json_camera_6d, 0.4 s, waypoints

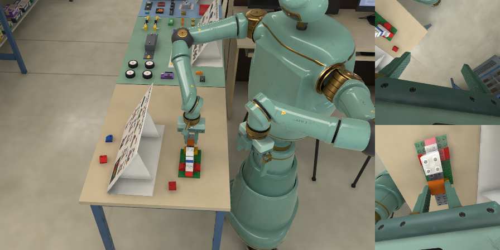R 15 67 1472, -1 71 71, -100 -6 4, 31. L 200 107 1088, -1 72 70, 47 62 -63, 110. Base. Camera 1213, 0 -71 -70
{"right": {"position": [0.015, 0.067, 1.472], "rotation": [-0.066, 0.704, -0.707, -0.998, -0.057, 0.037], "gripper": 0.031}, "left": {"position": [0.200, 0.107, 1.088], "rotation": [0.881, -0.325, 0.343, 0.473, 0.616, -0.630], "gripper": 0.110}, "base": [0.000, 0.000, 0.000]}

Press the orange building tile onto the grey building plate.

{"right": {"position": [0.013, 0.071, 1.478], "rotation": [-0.067, 0.704, -0.707, -0.998, -0.051, 0.043], "gripper": 0.020}, "left": {"position": [0.201, 0.108, 1.088], "rotation": [0.881, -0.326, 0.343, 0.473, 0.617, -0.629], "gripper": 0.110}, "base": [0.000, 0.000, 0.000]}
